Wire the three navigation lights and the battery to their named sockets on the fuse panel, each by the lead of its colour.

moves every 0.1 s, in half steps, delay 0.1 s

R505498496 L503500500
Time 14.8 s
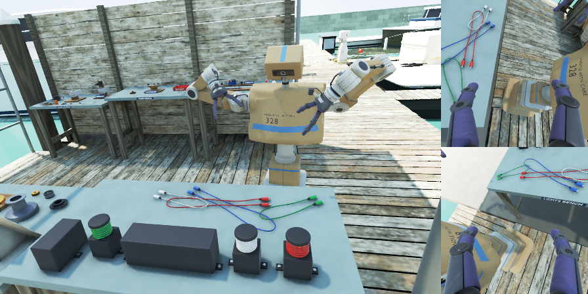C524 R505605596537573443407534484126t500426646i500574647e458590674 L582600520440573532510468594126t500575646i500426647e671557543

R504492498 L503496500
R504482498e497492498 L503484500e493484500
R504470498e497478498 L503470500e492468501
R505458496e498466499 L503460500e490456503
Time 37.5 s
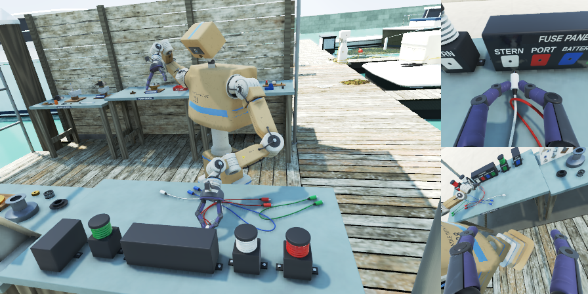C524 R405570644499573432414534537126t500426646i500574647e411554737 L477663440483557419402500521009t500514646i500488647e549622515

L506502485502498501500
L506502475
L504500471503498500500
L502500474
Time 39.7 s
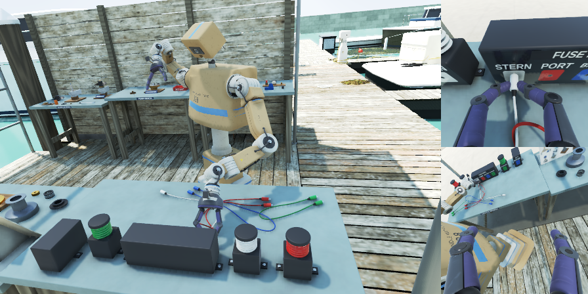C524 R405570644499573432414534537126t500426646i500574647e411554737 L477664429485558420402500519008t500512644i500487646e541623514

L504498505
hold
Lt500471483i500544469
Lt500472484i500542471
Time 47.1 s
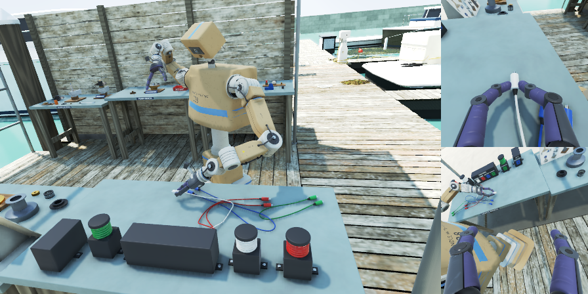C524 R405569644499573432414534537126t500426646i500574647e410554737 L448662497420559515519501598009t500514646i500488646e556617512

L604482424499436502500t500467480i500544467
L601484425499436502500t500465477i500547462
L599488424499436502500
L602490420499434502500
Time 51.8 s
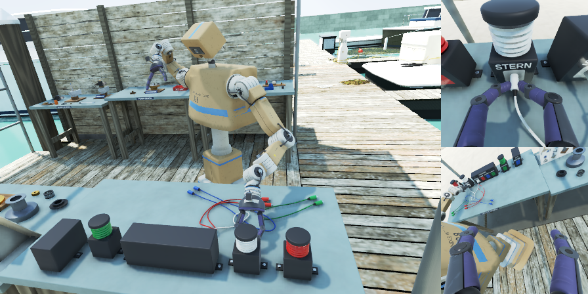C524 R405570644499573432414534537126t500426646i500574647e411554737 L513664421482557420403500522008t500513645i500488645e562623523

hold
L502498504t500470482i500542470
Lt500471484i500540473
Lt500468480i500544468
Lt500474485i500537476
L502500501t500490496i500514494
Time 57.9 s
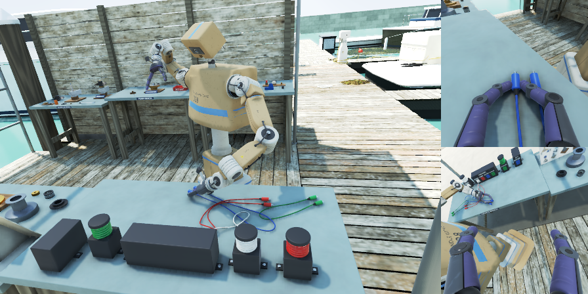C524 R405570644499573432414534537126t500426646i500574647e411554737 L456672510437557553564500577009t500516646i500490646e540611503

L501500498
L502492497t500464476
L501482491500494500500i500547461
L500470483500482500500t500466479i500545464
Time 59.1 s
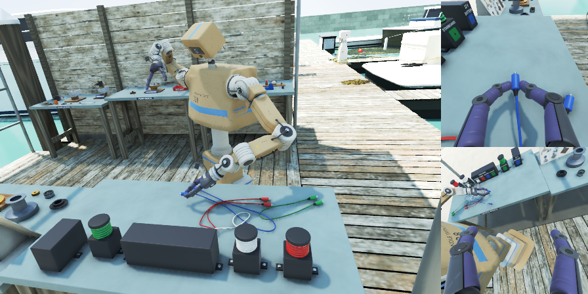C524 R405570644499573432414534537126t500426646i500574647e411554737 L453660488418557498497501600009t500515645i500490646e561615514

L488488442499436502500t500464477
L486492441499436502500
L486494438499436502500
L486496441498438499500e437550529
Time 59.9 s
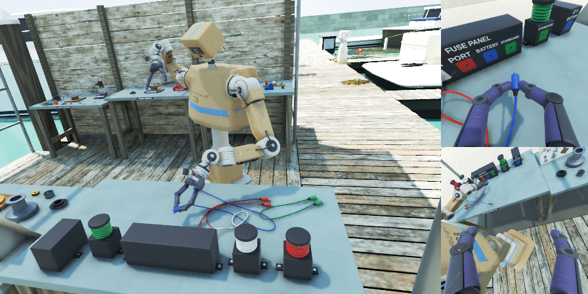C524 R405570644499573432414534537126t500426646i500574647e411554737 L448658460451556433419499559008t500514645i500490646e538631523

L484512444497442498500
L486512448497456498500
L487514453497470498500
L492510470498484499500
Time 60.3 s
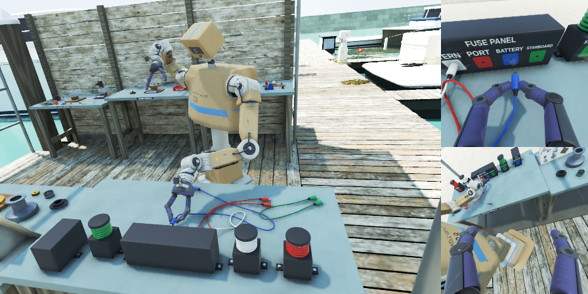C524 R405570644499573432414534537126t500426646i500574647e410554737 L446662448479556420403500525008t500514645i500490646e517628520

L496502485
Lt500467480i500546464
Lt500472485i500540472
Lt500477489i500533479
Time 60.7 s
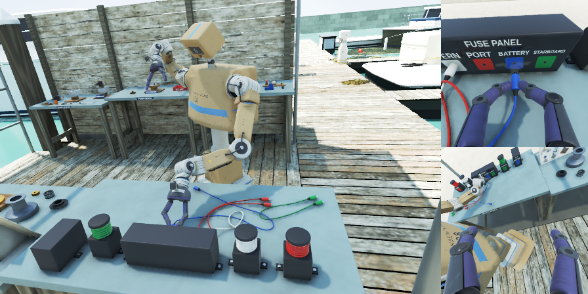C524 R405570644499573432414534537126t500426646i500574647e410554737 L445663445483556419402500521008t500514645i500490646e514627520

L501498498t500483493i500526486
hold
hold
L502498501
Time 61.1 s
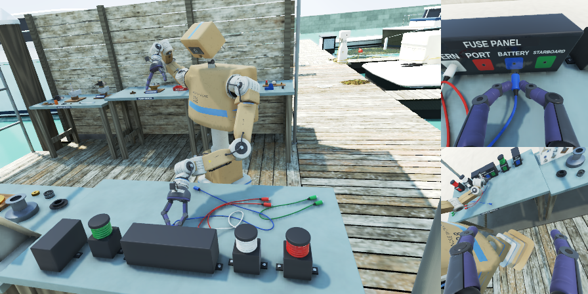C524 R405570644499573432414534537126t500426646i500574647e410554737 L445663445482556419402500521009t500515646i500490646e514627520

hold
L503498500
L502498494
L501500488
L500498483502498501500
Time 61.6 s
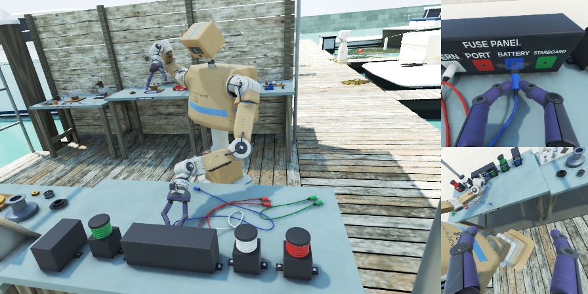C524 R405570644499573432414534537126t500426646i500574647e410554737 L445664444483556419402500521009t500515646i500490646e514627520

L500498480503498500500
L498498482
L499498487
L501498488
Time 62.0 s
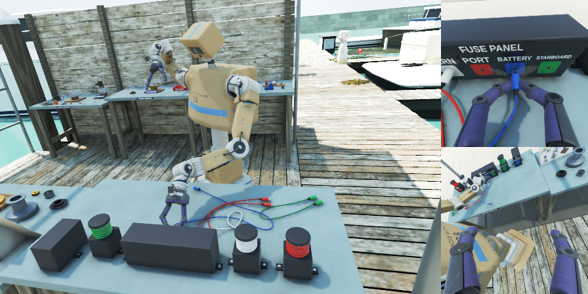C524 R405570644499573432414534537126t500426646i500574647e410554737 L444664440484557419402500520009t500515646i500490646e511626520

L501496488
L499496487502500501500
L499498487
L499496484t500479491i500528484
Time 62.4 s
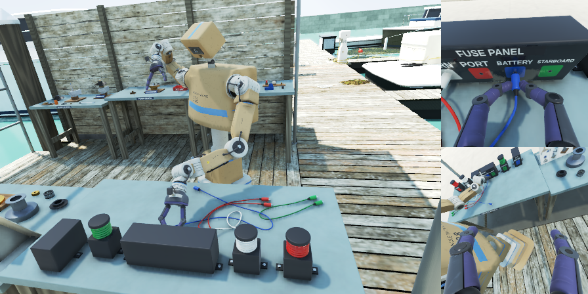C524 R405570644499573432414534537126t500426646i500574647e410554737 L444664438483557420402500520009t500515646i500490646e510625519

L498496482t500476488i500533480
L499498477t500472485i500537475
L500498476t500469482i500540471
L500496476t500466479i500543467
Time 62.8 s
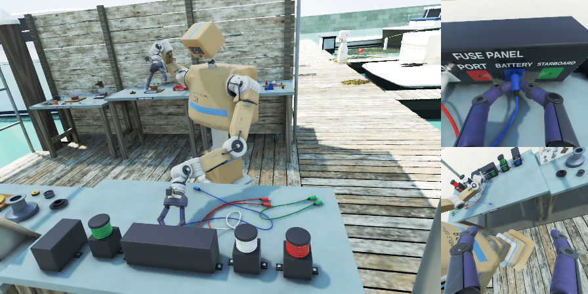C524 R405570645499573432414534537126t500426646i500574647e411554737 L443664436483557420402500520008t500515646i500490645e508624519

L500498480t500463476i500546462
Li500547462
L500496483
Lt500465478
hold
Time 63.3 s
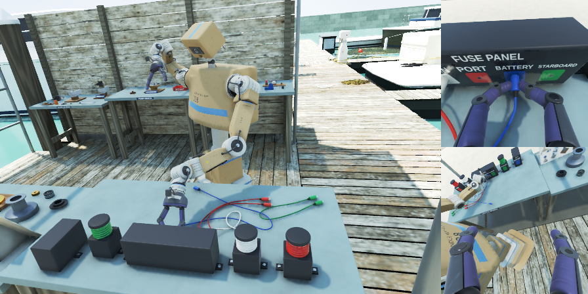C524 R405570645499573432414534537126t500426646i500574647e411554737 L443664436483558420402500521008t500514645i500489645e508624519

hold
L501496491
L504498501
L505498504
L504498505
hold
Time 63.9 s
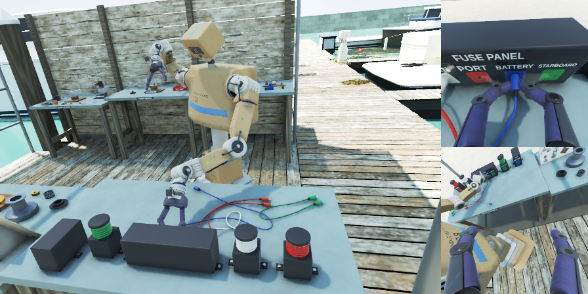C524 R405570644499573432414534537126t500426646i500574647e410554736 L443664436483557420402500521008t500514645i500490645e509625519

L505498504t500469482i500542469
Lt500470483i500541472
Lt500467480i500544467
Lt500473485i500537475
L504498501t500490496i500514494
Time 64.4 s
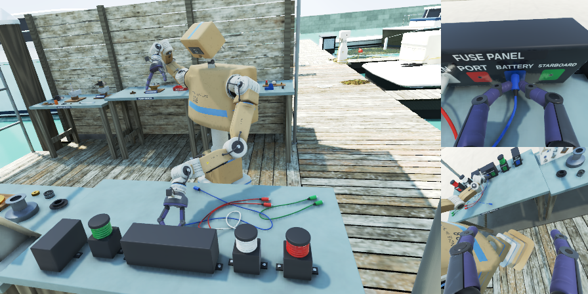C524 R405570644499573432414534537126t500426646i500574647e410554737 L443664436483557420402500521009t500514645i500489646e509625519

L503498500t500501500i500499500
Lt500503500i500497500
L503496500t500504500i500496500
L503490502
L505480506500502500500
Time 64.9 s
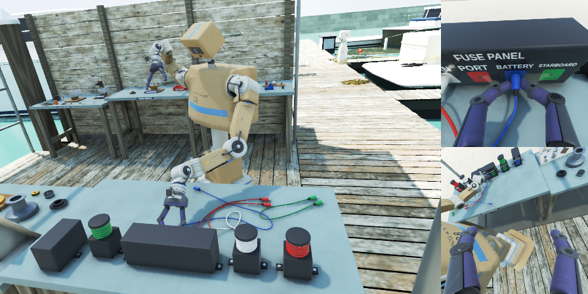C524 R405570644499573432414534537126t500426646i500574647e410554737 L443664436483557420402500520016t500519646i500486646e509625519

L509466521497508500500t500499500i500496500e536504491
L516454536494518501500t500500501i500496500
L523460551493534503500
L530468561489548505500t500501500
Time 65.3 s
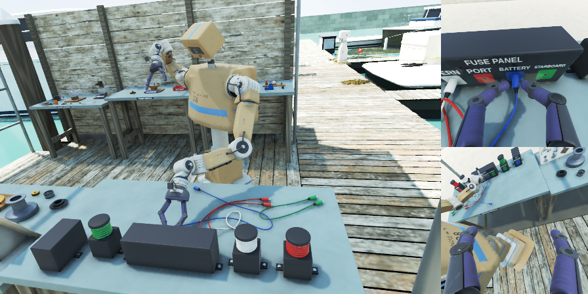C524 R405570644499573432414534537126t500426646i500574647e410554737 L445657442475555420404500530021t500519646i500482646e522628518

L535478565488556506500e631520530
L538484564490558507500e630502525
L538490564493558507500e621482513
L536496563493558507500e612462499
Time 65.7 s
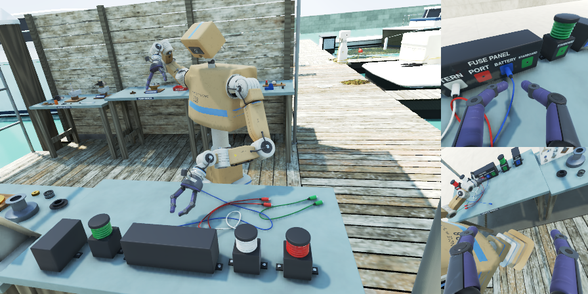C524 R405570644499573432414534537126t500426646i500574647e410554737 L451652455444548432423500564022t500520646i500481646e549629523

L535500565495560506500
L536502566499560504500
L538504564500560503500
L538504564502560501500
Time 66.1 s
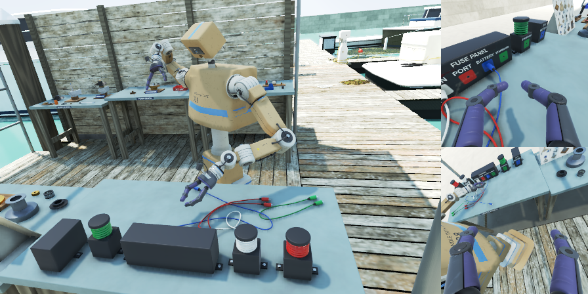C524 R405569644499573432414534537126t500426646i500574647e410554737 L458652469420544460455501590023t500520646i500481646e567617521

L536504563501558498500
L536504563502558497500
L533506563502558494500
L532506562500558493500
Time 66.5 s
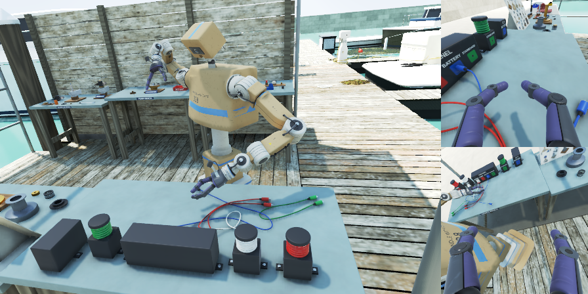C524 R405570644499573432414534537126t500426646i500574647e411554737 L465654484411545496496501600023t500520646i500481646e573605515

L530508561499558492500
L527508561500558490500
L526510563498558489500
L521514560495554489500
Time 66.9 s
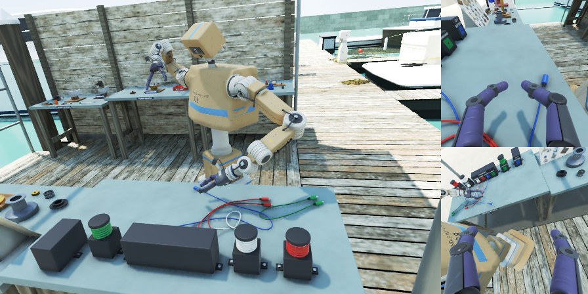C524 R405570644499573432414534537126t500426646i500574647e411554737 L470657497420551531536500593023t500520646i500481646e568598507

L513516557494546491500
L505514548497534493500
L499512532499520494500
L497508518500510497500
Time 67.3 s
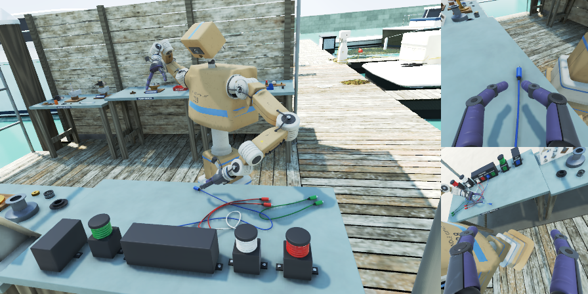C524 R405570644499573432414534537126t500426646i500574647e411554737 L473661509435556551562500579023t500520646i500481646e560599503

hold
L500498503500502500500
L500498503
hold
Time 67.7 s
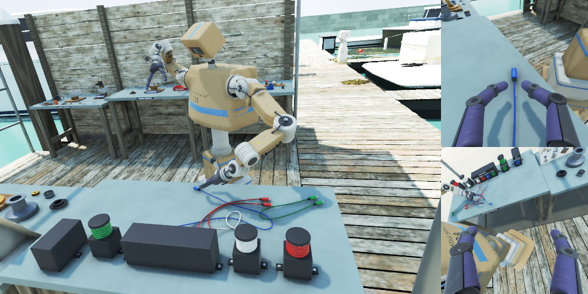C524 R405569644499573432414534537126t500426646i500574647e411554737 L472662510437557552564500577023t500520646i500481646e559600503

hold
hold
L493500507
L485504514
L475510521
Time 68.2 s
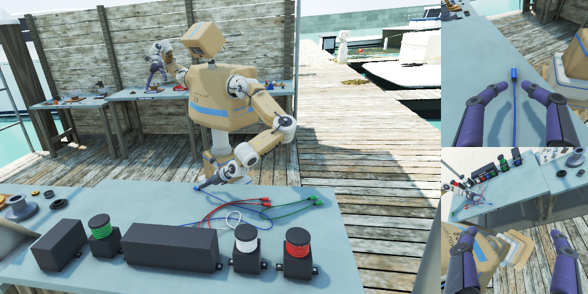C524 R405569644499573432414534537126t500426646i500574647e411554737 L471662511437557553564500577023t500520646i500481646e558601503

L468516527
L470524525
L475532524500502500500
L484532516
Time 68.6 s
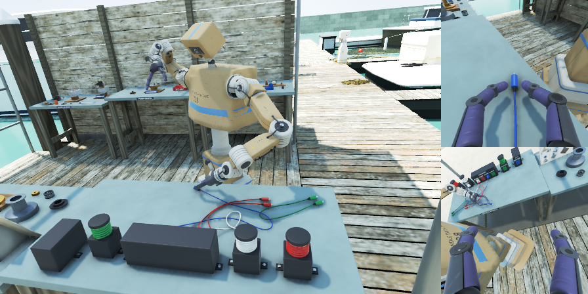C524 R405570644499573432414534537126t500426646i500574647e411554737 L465667516437557553564500577023t500520646i500481646e553607504

L491528509
L498518503
L502508501
L502502501
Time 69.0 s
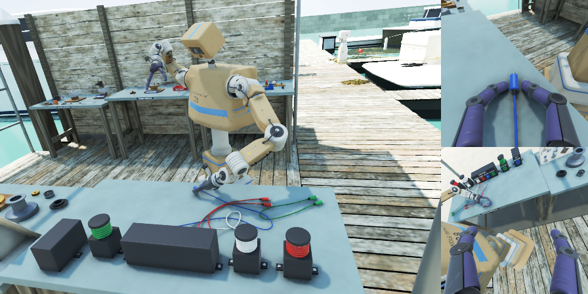C524 R405570644499573432414534537126t500426646i500574647e411554737 L463672517437557553565500576023t500520646i500481646e551610505

hold
hold
Lt500496500i500504500
hold
hold
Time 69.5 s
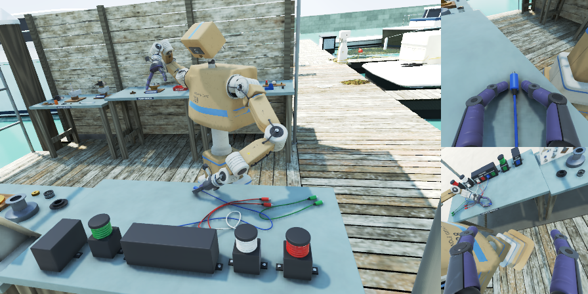C524 R405570644499573432414534537126t500426646i500574647e411554737 L463672517437557554565499576021t500519646i500482646e550610505

Lt500495500i500504500
Lt500495500i500504500
L500502500497498500500t500495500i500504500
Lt500494499i500504500
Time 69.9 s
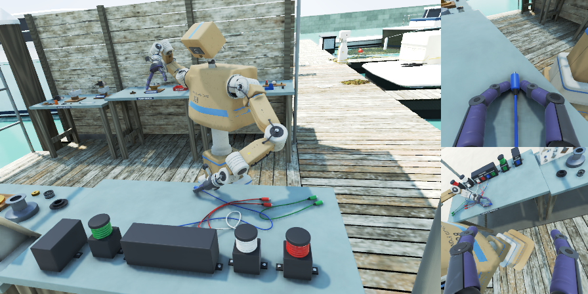C524 R405570644499573432414534537126t500426646i500574647e411554737 L463672517437557554565499576014t500517647i500486646e551610505

Lt500491497i500510496
Lt500477489i500529483
L501502498t500466479i500544467
L501500498t500463476i500546463
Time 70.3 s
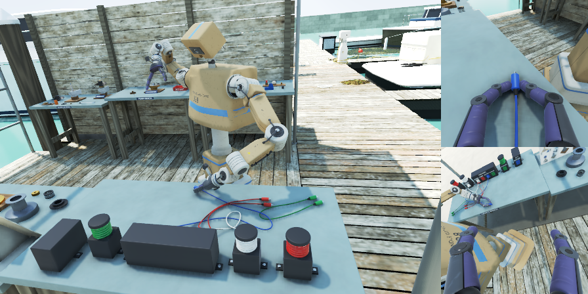C524 R405570644499573432414534537126t500426646i500574647e411554737 L463672517437557553564500577010t500515646i500489645e551610505

L501492498
L501480498
L502460494500488500500t500467479i500544467
L501444488500472500500t500472484i500538475
